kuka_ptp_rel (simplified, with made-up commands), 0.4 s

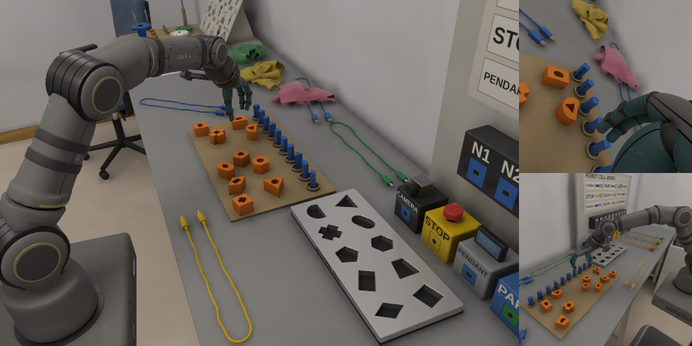R joints -29 32 20 75 -10 37 0, 468 407 151, 0 0 -100, 66 75 0, 50, tips 13 8 104, 20 71 105, 5 70 105. Torso joints 526. Base. Camera 330 -572 635, 15 81 -56, 97 -23 -7

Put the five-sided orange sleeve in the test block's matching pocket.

PTP_REL {A1 1.45, A2 0.44, A3 -0.28, A4 8.84, A5 -0.11, A6 -9.11, A7 -0.85}
